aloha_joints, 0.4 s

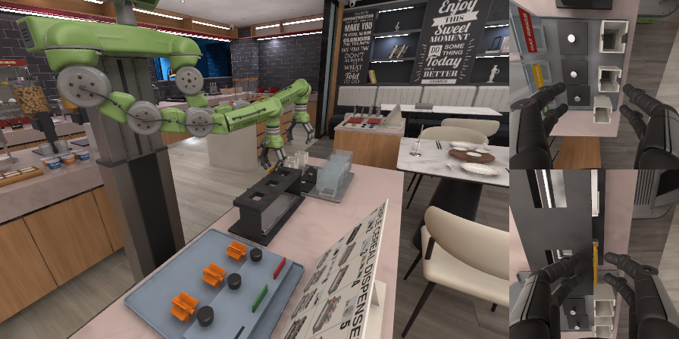R joints -56 52 15 33 136 125 12, 421 309 168, 0 -1 -100, -100 -1 0, 31, tips 19 -24 147, 18 23 147, -18 23 147, -18 -25 147. L joints 47 17 67 28 59 -147 13, 439 576 225, 0 0 -100, -100 0 0, 84, tips 18 50 147, 18 -50 147, -18 -50 147, -18 50 147. Torso joints 710. Base. Camera 868 -533 559, -50 77 -39, 85 53 -3
[0.812, 0.304, 1.166, 0.495, 1.038, -2.566, 0.224, 0.66, 0.018, 0.050, 0.147, 0.018, -0.050, 0.147, -0.018, -0.050, 0.147, -0.018, 0.050, 0.147, -0.978, 0.911, 0.261, 0.580, 2.373, 2.187, 0.202, 0.25, 0.019, -0.024, 0.147, 0.018, 0.023, 0.147, -0.018, 0.023, 0.147, -0.018, -0.025, 0.147, 0.710, 0.000, 0.000, 0.000]

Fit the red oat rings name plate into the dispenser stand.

[0.812, 0.305, 1.165, 0.495, 1.038, -2.566, 0.224, 0.66, 0.018, 0.050, 0.147, 0.018, -0.050, 0.147, -0.018, -0.050, 0.147, -0.018, 0.050, 0.147, -0.871, 0.811, 0.431, 0.600, 2.272, 2.343, -0.007, 0.23, 0.019, -0.023, 0.147, 0.018, 0.023, 0.147, -0.018, 0.022, 0.147, -0.018, -0.022, 0.147, 0.710, 0.000, 0.000, 0.000]
